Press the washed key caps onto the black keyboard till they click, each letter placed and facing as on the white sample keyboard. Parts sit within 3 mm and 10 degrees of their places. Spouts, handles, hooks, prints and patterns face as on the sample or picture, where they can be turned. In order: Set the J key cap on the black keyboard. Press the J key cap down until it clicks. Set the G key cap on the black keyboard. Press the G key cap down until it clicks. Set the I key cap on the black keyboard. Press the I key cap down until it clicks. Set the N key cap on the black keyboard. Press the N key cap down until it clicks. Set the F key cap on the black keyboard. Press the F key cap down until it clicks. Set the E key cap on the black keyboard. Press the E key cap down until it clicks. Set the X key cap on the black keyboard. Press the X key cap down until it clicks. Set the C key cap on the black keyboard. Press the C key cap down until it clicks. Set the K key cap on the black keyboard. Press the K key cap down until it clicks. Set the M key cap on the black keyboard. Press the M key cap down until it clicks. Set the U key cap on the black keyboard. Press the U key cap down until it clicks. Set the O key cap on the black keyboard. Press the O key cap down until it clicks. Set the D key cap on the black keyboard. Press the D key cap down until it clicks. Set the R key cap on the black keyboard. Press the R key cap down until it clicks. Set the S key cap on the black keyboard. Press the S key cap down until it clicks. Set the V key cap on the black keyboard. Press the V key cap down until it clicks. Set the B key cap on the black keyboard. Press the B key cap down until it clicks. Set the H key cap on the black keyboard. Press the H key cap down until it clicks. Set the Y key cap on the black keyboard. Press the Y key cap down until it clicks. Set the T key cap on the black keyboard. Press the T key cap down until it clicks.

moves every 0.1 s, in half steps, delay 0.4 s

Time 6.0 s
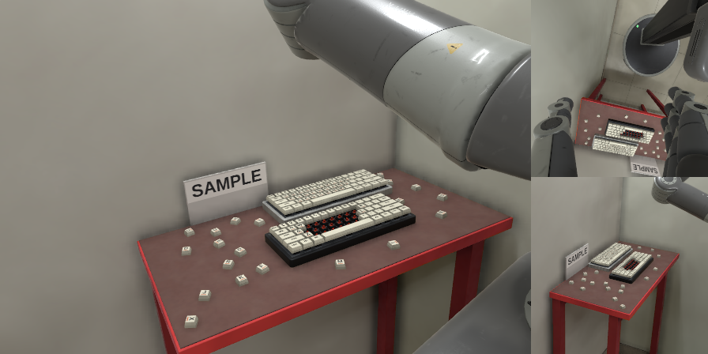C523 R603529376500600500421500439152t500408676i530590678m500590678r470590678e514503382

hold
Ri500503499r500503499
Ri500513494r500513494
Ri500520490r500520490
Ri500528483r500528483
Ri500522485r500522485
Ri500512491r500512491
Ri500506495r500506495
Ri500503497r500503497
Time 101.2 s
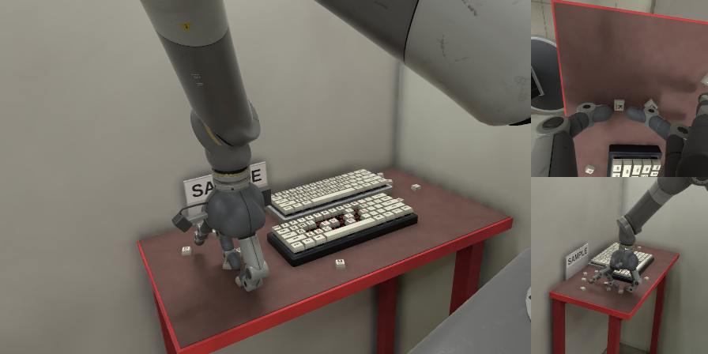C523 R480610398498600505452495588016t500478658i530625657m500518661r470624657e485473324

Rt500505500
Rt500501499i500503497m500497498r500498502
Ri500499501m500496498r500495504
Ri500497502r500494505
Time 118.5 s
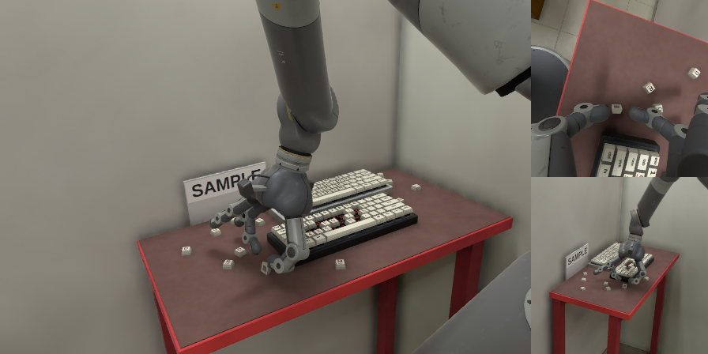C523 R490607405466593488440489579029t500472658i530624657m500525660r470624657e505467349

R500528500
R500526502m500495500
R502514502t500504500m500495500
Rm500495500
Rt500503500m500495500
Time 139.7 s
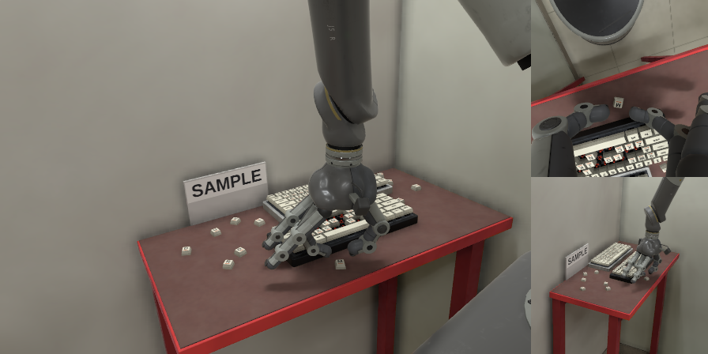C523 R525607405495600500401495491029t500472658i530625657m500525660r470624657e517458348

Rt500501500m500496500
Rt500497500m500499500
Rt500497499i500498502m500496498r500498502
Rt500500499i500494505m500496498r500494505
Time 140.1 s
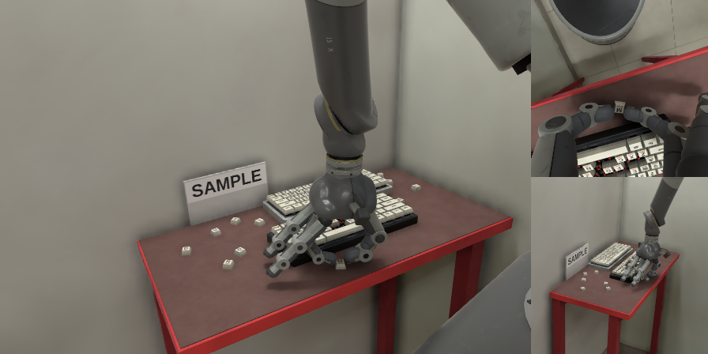C523 R525611406496600500401496491011t500481658i530625657m500515660r470624657e517460351

Ri500494505r500493506
Ri500495504r500492506
Rt500502499i500494505r500493506
Ri500494505r500494505
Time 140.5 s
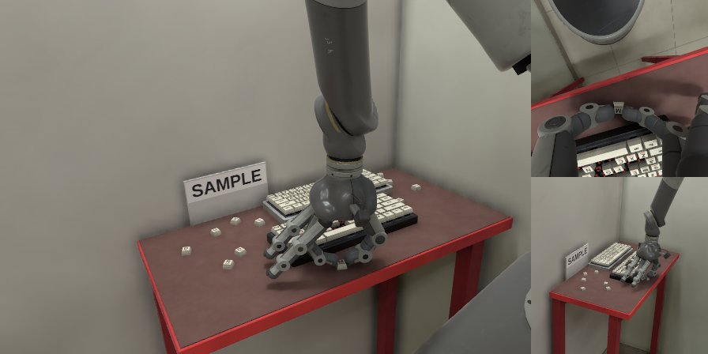C523 R525611405495600500401495491010t500480658i530624658m500513659r470623658e517460351

Ri500495503r500495503
Ri500499500m500497499r500500499
R500498500i500500499r500501499
R500494500i500498501r500499500
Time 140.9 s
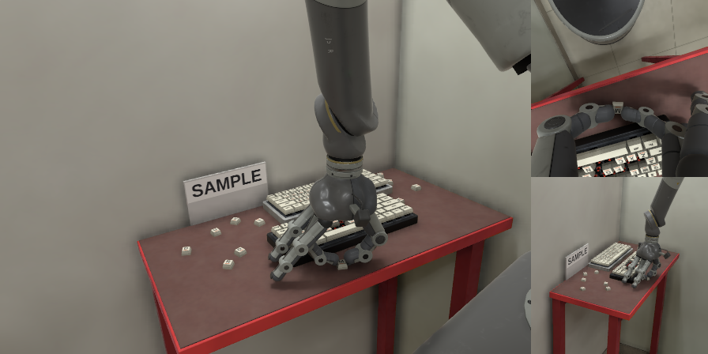C523 R525611405495600500401495491009t500480658i530617664m500512659r470615665e517460351

R500488502
R502476502
R505464507500498500500e500486478
R511456520500492500500e505486483
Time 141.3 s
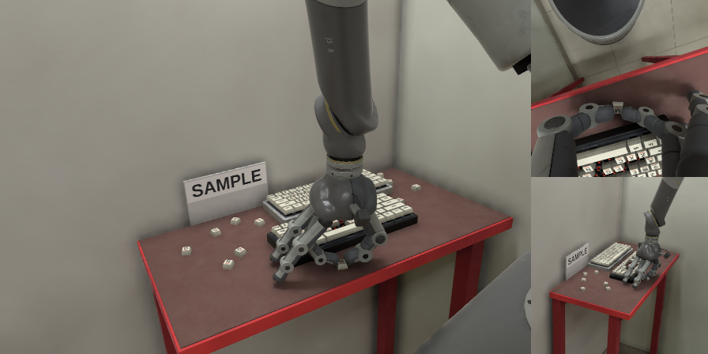C523 R525611406495600500401495491009t500480658i530613666m500512659r470613666e517460351

R516454533500486500500
R527466552498482500500
R533480565498478502500
R536494572500474502500
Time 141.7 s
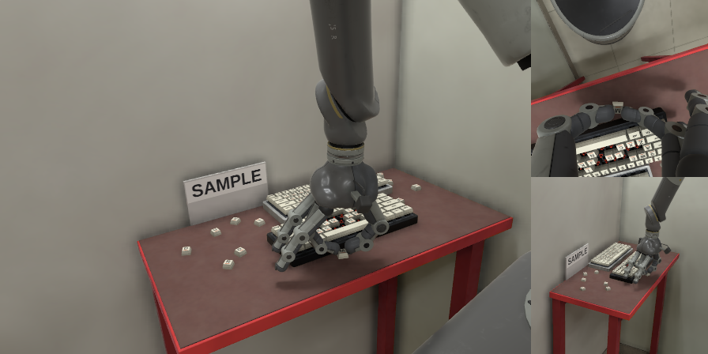C523 R525605407495600500401495489009t500480658i530611667m500512660r470610668e518458348

R538500570500474502500
R531504563500478502500
R525508553502482502500e513526539
R520514536502488500500
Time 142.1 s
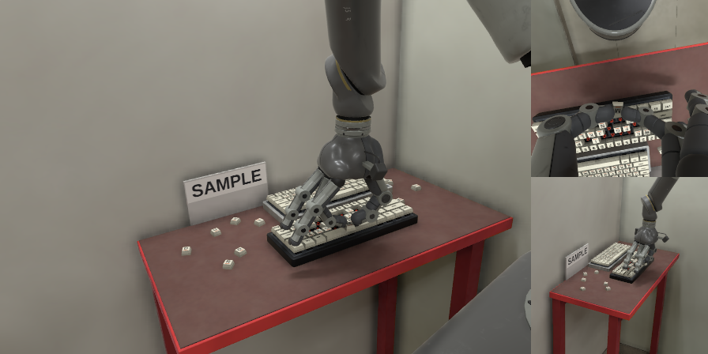C523 R531598419495600498403494475009t500480658i530611667m500512660r470610668e522458351

R513516521502492500500
R504512511
R501506504
R500504500500500500500
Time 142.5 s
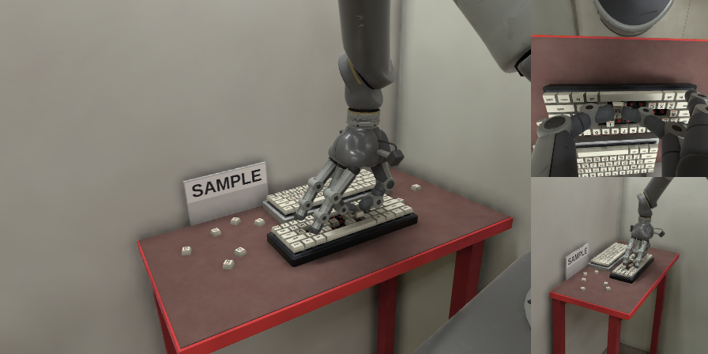C523 R538600432494600497409493459009t500480658i530611667m500512660r470610668e527463362

R500502498
hold
hold
R498502500
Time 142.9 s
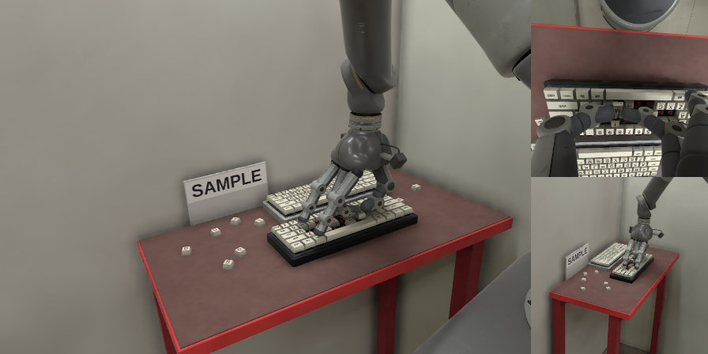C523 R539602434494600497410493457009t500480658i530611667m500512660r470610668e527466365

R496506501
R496508501
hold
R500502498
hold
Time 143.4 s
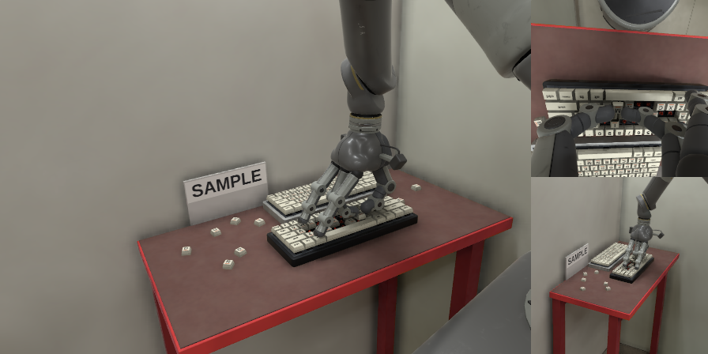C523 R539602434494600497410493457009t500480658i530611667m500512660r470610668e527466365

R500500500
hold
Rm500498499
Rt500501500m500499500
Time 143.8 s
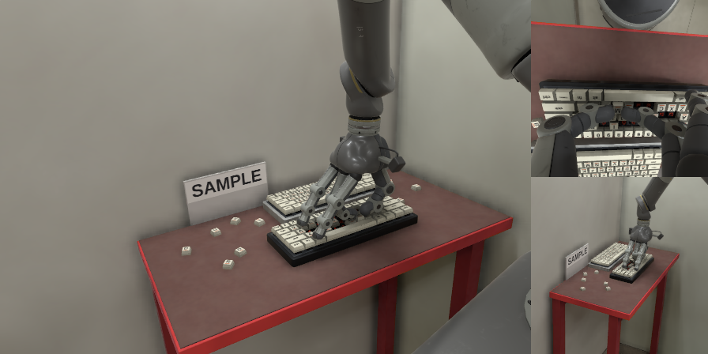C523 R539604434494600497410493457009t500480658i530611667m500512660r470610668e527467365

R500502500t500499500m500501500
Rt500497500m500502500
Rt500496500m500504500
Rt500492500i500504498m500510500r500504497
R500498500t500490501i500508494m500510500r500509494
R500494500497500504500t500490501i500510493m500508500r500509494
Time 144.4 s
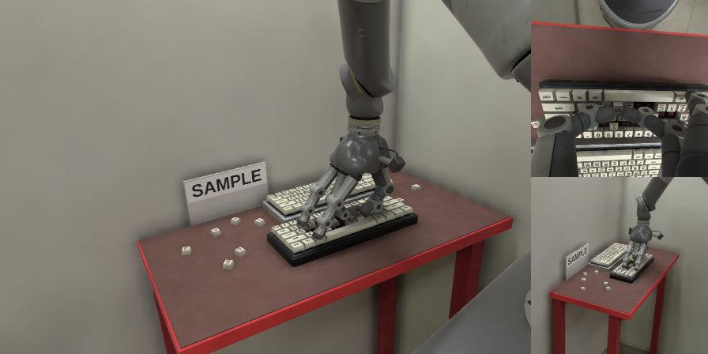C523 R538604434494600497410493457009t500480658i530611667m500513660r470610668e527467366

R498492498496500509500t500497500i500508493r500508495
R498492500496500509500t500502500i500506495r500507495
R500494500497500508500
R498498500497500506500r500502498
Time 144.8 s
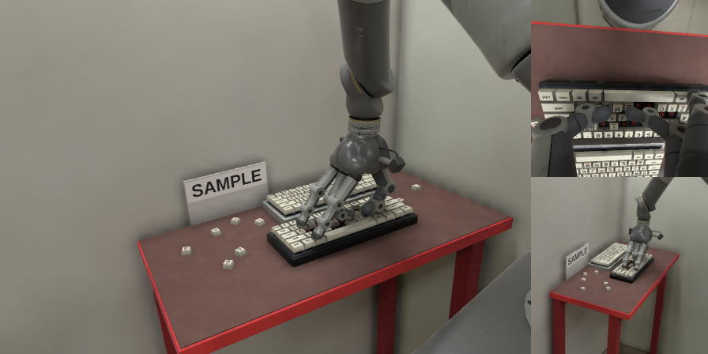C523 R538604434494600497410493457024t500474658i530615665m500521660r470614665e527467366

Ri500505496
Rt500501500r500502498
Ri500503497
R498500498
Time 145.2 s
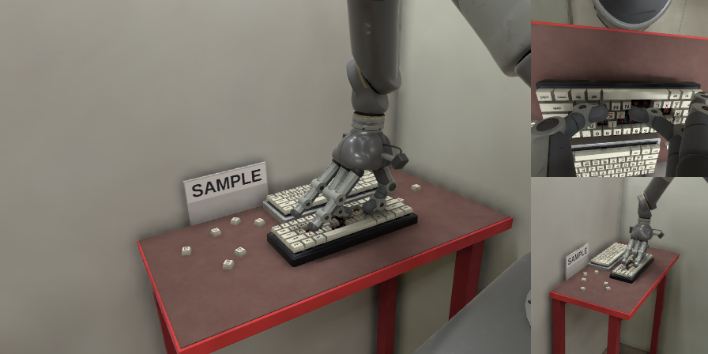C523 R538602433488599494411486457030t500471658i530621661m500524660r470624658e531466367

R487500492
R476500487
R478502488r500503497
R485504491
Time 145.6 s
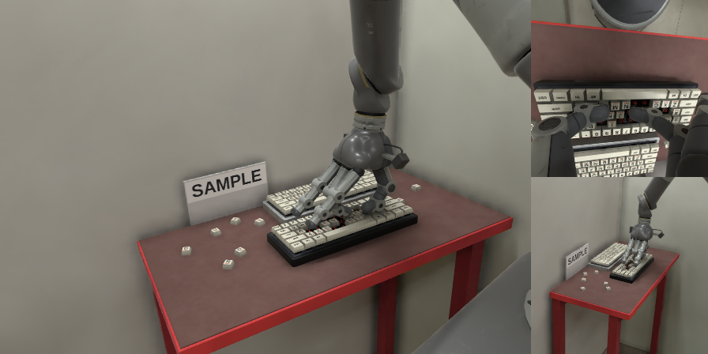C523 R538602433486599494411485457029t500473658i530624657m500525660r470622659e531466367

R492510497
R498518498500500502500
R501530496497500504500
R499538496
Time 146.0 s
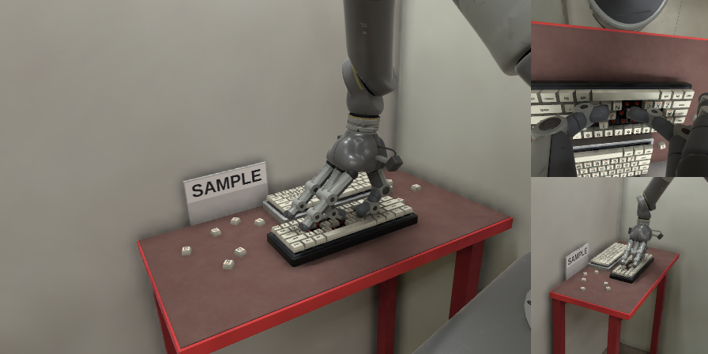C523 R534602431486599494411485457029t500473658i530625657m500525660r470623659e530465366

R495538493t500497503
R495536493495498507500t500496504
Rt500495505
R495534493492500509500t500494506
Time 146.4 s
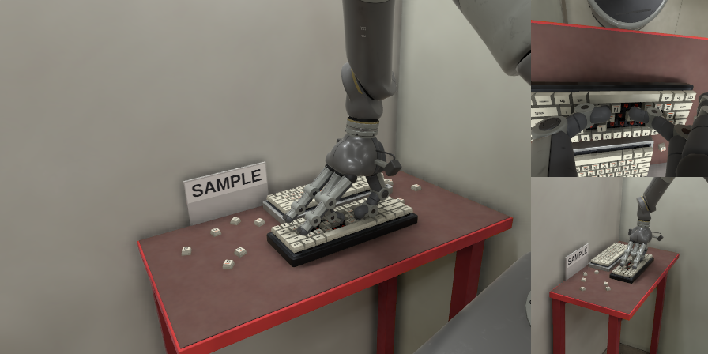C523 R534604431486599494411485457026t500475655i530625657m500525660r470622659e530466366

Rt500494507
Rt500493508
R495530493t500493509e508520522
R495510495493498507500t500492509
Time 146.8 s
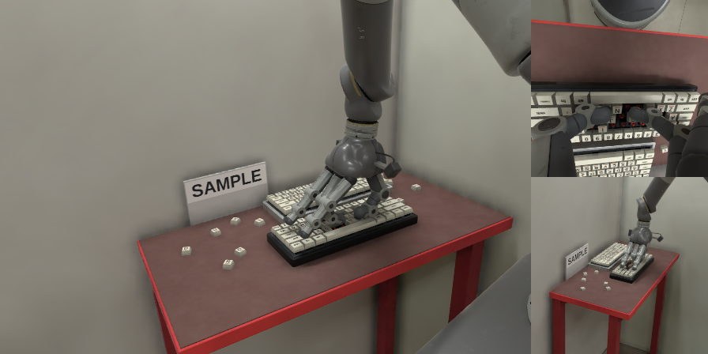C523 R534604431488599496411487457025t500476654i530625657m500525660r470622659e529466366

R492490497495498505500t500491509
R492480499495500503500t500492508
R487476504497500504500t500494505
R462480509500498502500t500501498
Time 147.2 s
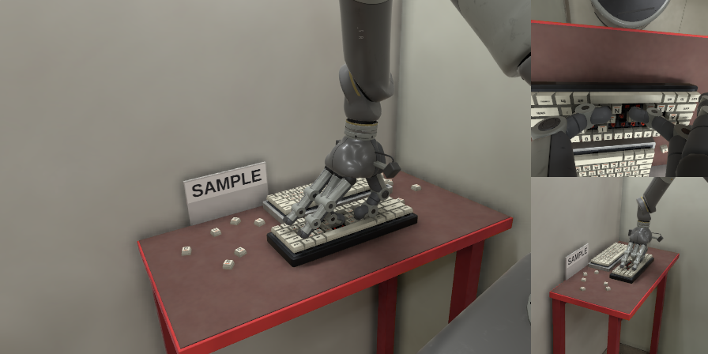C523 R534604431488599496410488457026t500476655i530625657m500525660r470622659e528466366

R433486512500496500500t500505495
R412492512500496498500t500505495
R406498513501494496500e447518490
R404500515503494496500
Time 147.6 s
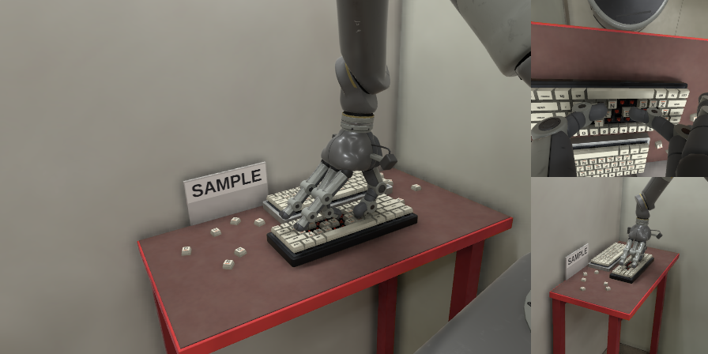C523 R532600431488599494411486457034t500468664i530625657m500525660r470622659e528465363

R403500517503494496500t500501499
R406500515503496496500
R406500515503496496500
R404500515503494496500
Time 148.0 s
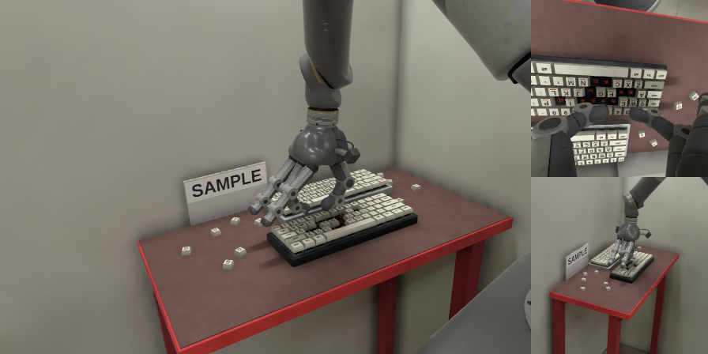C523 R515598434489599494412488454030t500472659i530625657m500525660r470622659e520467361

R406502515502494498500e456538496
R406504515502494498500
R410506516503496496500
R423516512502496498500
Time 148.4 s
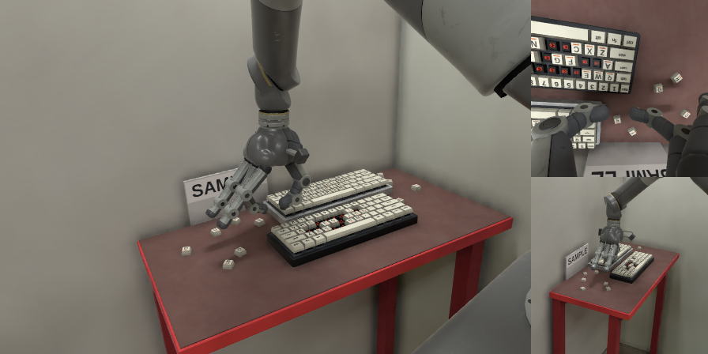C523 R493598437493600495413492451029t500473658i530625657m500525660r470622659e510473360

R439526509502496500500
R464532508502498500500
R485532503
R496522501
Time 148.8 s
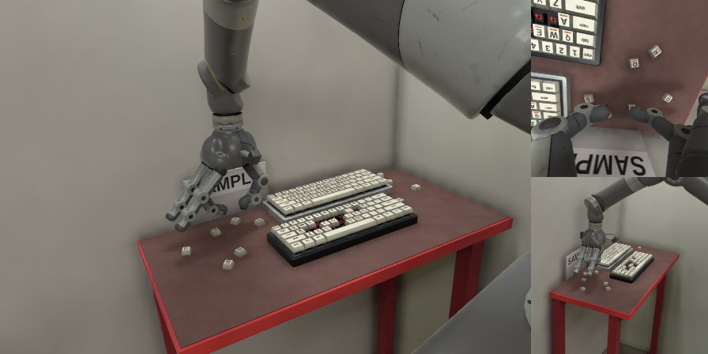C523 R473599441496600496415495447028t500473658i530625657m500525660r470622659e500482360

R500508500
hold
R500500500
hold
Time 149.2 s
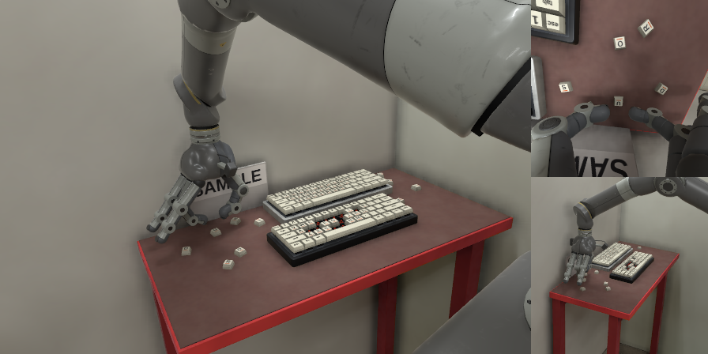C523 R464605442497600497416496446029t500473658i530625657m500525660r470622659e496490362

hold
R500516500t500504500m500496500r500502498
R500528500t500512500m500488500
R500526500
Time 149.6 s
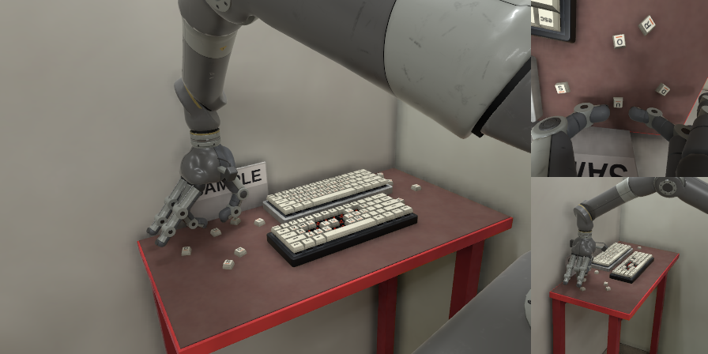C523 R463606442496600497416495445029t500473658i530625657m500525660r470622659e496491362

R500514500t500501499i500498502m500498499r500502498
Rt500499500i500500501m500498500r500504497
Rt500497500
Rt500500499i500497502m500496499r500501499
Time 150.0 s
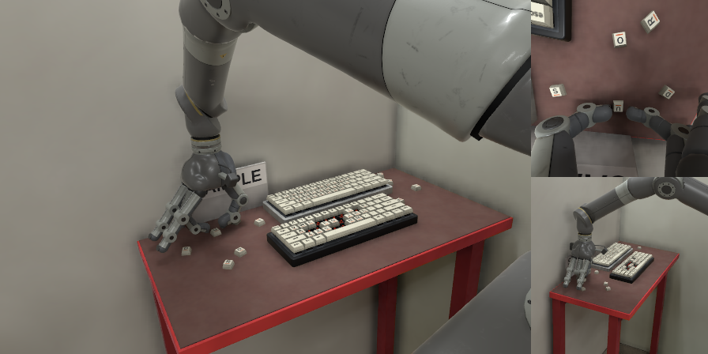C523 R463610442496600497416495446016t500479658i530625657m500518660r470621660e496493363

Rt500503500i500500499m500498500r500502498
Rt500502500i500502498r500500499
Rt500502499i500502498m500498499r500496503
Rt500502499i500500499m500497499r500493506
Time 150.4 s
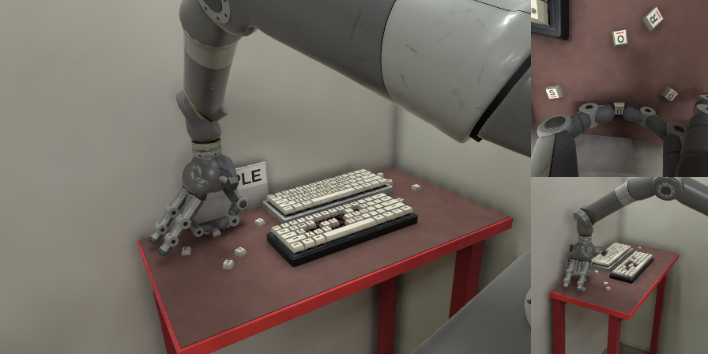C523 R463612442496600497416495445012t500480658i530624658m500515660r470624658e496494364

Ri500498501r500495504
Rr500494505
Ri500502499r500493505
R500498500
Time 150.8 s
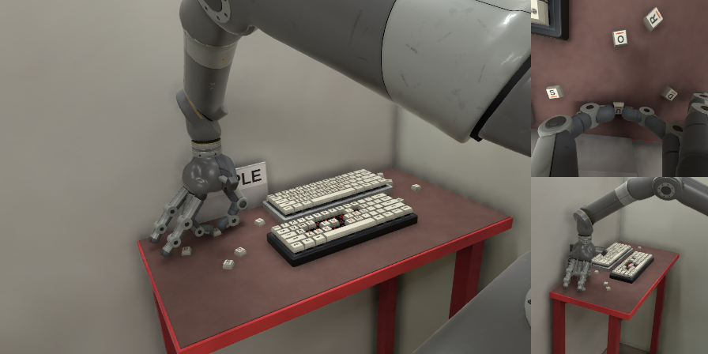C523 R463611442496600497416495445009t500481658i530619662m500514660r470622659e496493364

R500492500
R502484500
R506470501e500484488
R514456501i500499501r500499501
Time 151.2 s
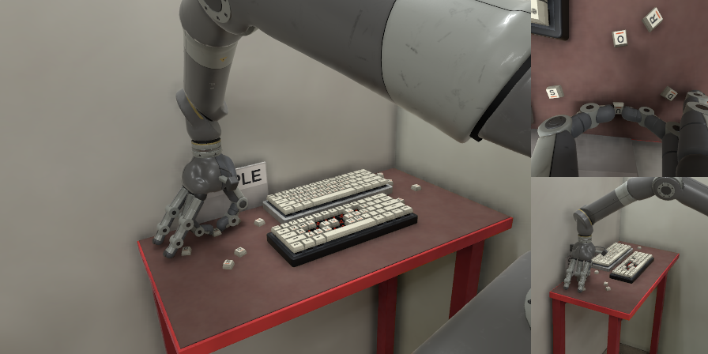C523 R463611442496600497416495445009t500481658i530615666m500513660r470614666e496493364

R535452498500502500500
R563454499
R588470498500504500500
R600488498498506500500
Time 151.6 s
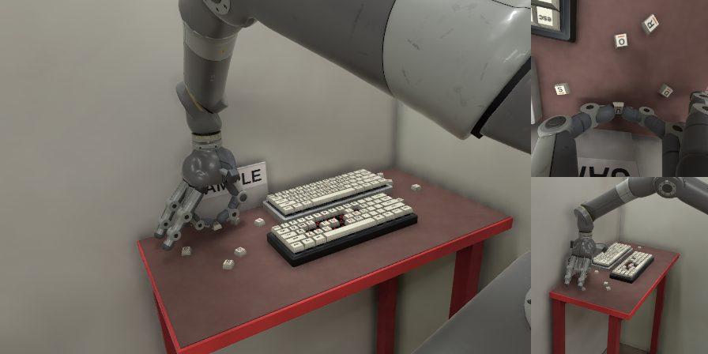C523 R464606442496600498416495445009t500481658i530617664m500513660r470612667e496491362

R604498497498506502500
R606500497498506502500e538470505
R608500497500506500500
R606500497500506500500
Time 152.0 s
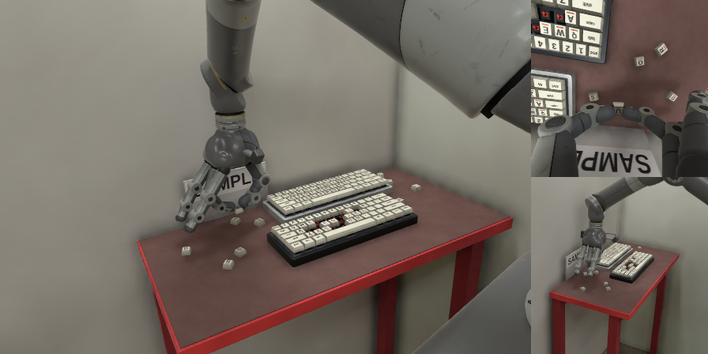C523 R479598442496600498415495447009t500481658i530616665m500513660r470611668e502481360

R606498497498506500500
R604500497498506500500
R594504497498506500500
R582506499500504500500e530494514
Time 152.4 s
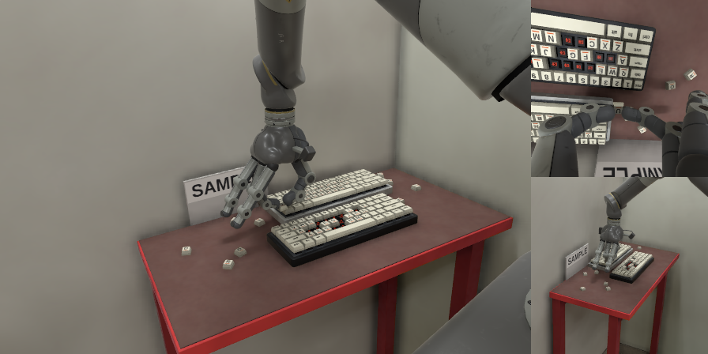C523 R503598441494600498413494451009t500481658i530616665m500513660r470611668e511474362

R559512499500504500500
R535518498
R516516499
R504508501
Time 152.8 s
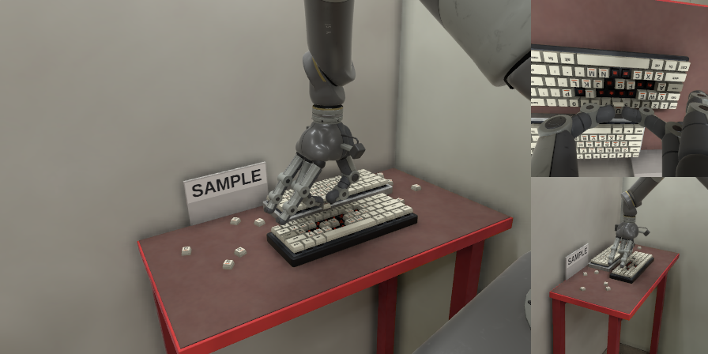C523 R525599441494600497411493455009t500481658i530616665m500513660r470611668e521469365

hold
hold
R498504502
R498508502
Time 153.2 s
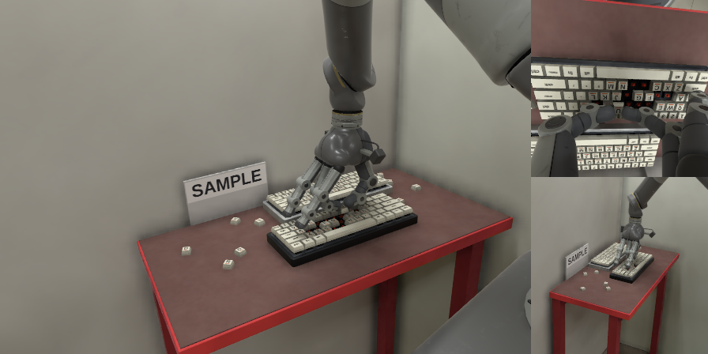C523 R532602441493600497410493457009t500481658i530616665m500513660r470611668e525470367

R498508500
R498506500
hold
hold
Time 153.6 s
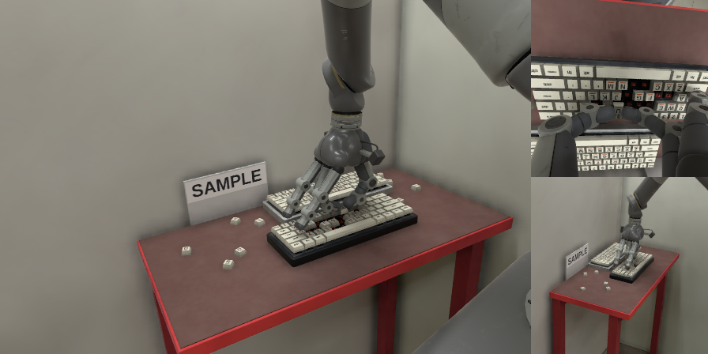C523 R531603441494600497410493457009t500481658i530616665m500513660r470611668e524470368

hold
Rt500501500m500498499
R500502500t500501500m500499500
Rt500498500m500502500
Rt500497500m500503500
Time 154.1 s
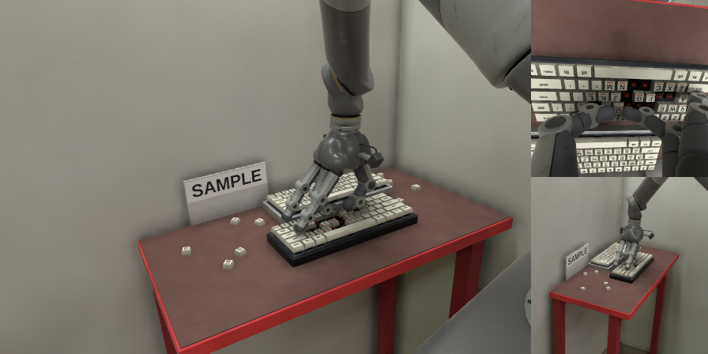C523 R531604441494600497410493457009t500481658i530616665m500513660r470611668e524471368

R500500500t500495500m500505500
Rt500491500i500502498m500510500r500504497
R500496498497500506500t500489501i500505495m500509500r500509494
R500492498496500509500t500490501r500510492
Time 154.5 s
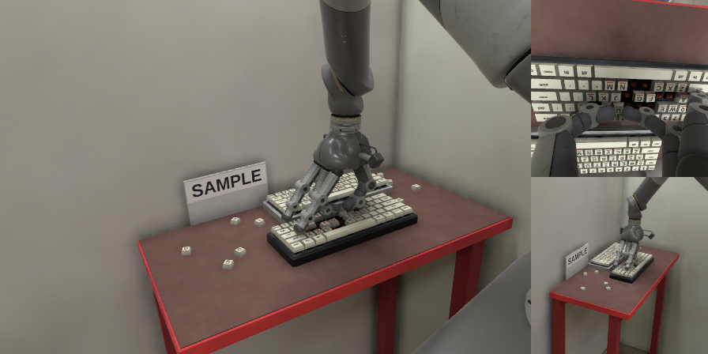C523 R531604441494600497410493457010t500481658i530616665m500514660r470611668e524471368

R500490500496500509500t500496500i500509492r500509493
R498492500497500508500t500502500i500508493r500506495
hold
Rt500503500i500507494r500501499
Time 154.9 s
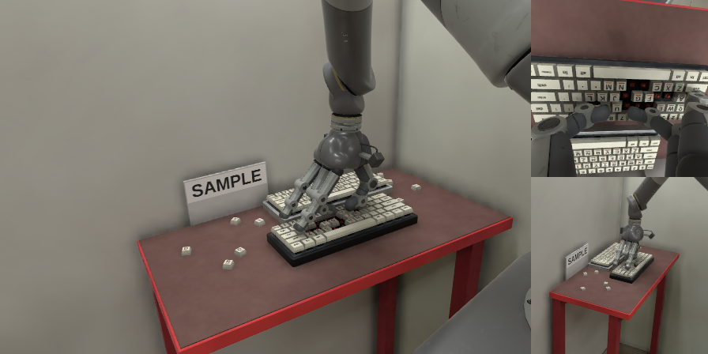C523 R531603441491600496410490457028t500472658i530615665m500523660r470617664e525471369

hold
Ri500505496r500501499
R498500500i500503497r500502498
R485500493
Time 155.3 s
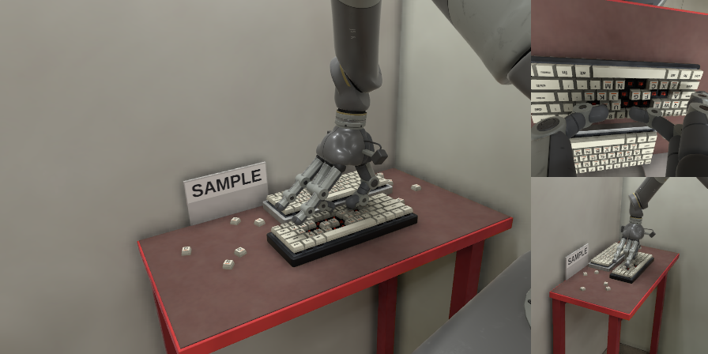C523 R531602441487599494411486457030t500472658i530619662m500525660r470624658e528470370

R474500487i500501499
R476502487
R485504491r500503497
R493512495498500502500
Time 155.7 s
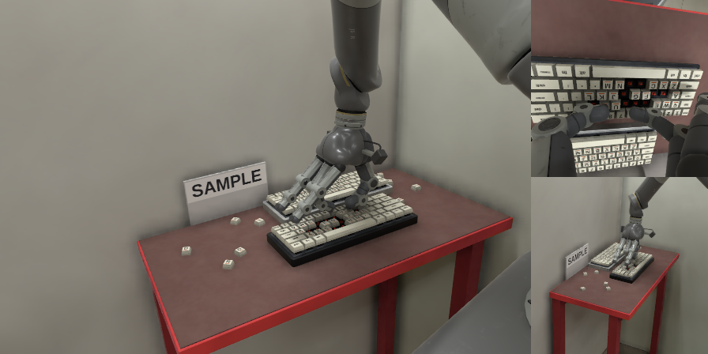C523 R530602440487599494411486457029t500472658i530624658m500525660r470623659e528470370

R498520498497500504500
R501528496
R499538494497500504500e499520516
R495538493t500498503e499522516
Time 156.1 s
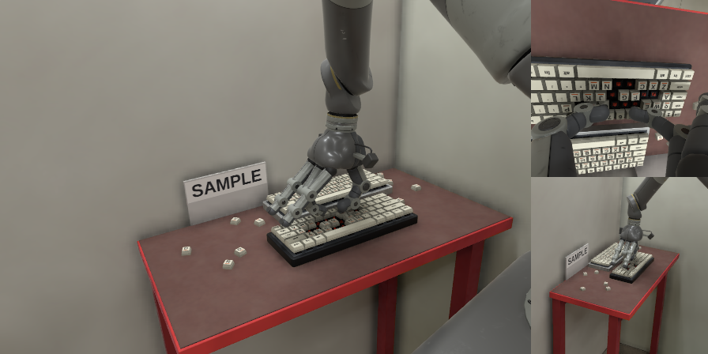C523 R526603438487599494411486457029t500472658i530625657m500525660r470623659e526469368

Rt500496505e505520517
hold
R496534491492500509500t500495507
R495530493t500494507
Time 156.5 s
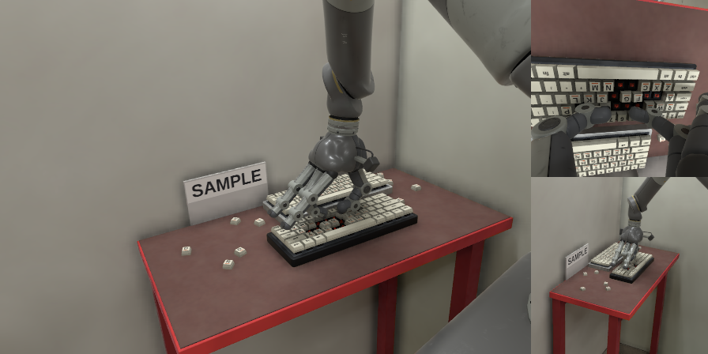C523 R527604439487599495411487457026t500476654i530625657m500525660r470622659e526471369

R495510493493500507500t500494508
R493488495495500505500t500493508
R492480497497502504500t500494507
R489476496497508504500t500496504
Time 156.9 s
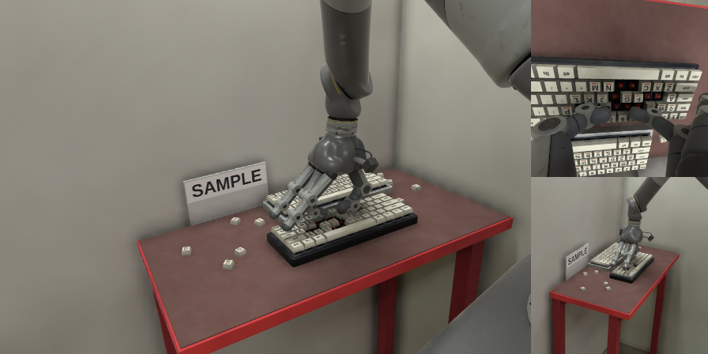C523 R527604439488599496410488457026t500476654i530625657m500525660r470622659e525471368

R468478488498524502500t500501498e476488477
R445486480500542498500t500503496
R427492475501550496500t500504496
R425496474501554496500
